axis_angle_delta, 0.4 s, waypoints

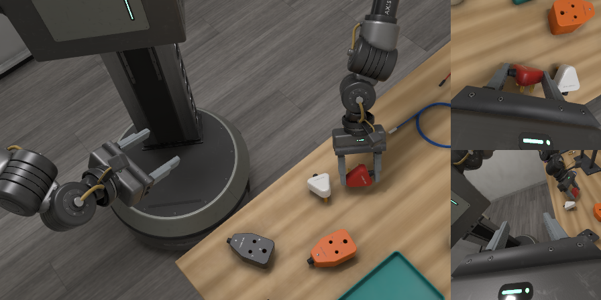R 450 122 326, -66 63 -40, 73 65 -19, 70. L 424 534 45, 57 0 -82, -5 -100 -3, 65. Camera 953 301 1154, -50 -6 -86, 8 99 -11

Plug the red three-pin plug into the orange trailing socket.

right position: 1.5 1.0 -0.8; rotation: 0.69 -0.72 0.10 7.1
left position: 0.0 -1.6 5.2; rotation: -0.11 0.45 -0.88 6.0; gripper: 5.9
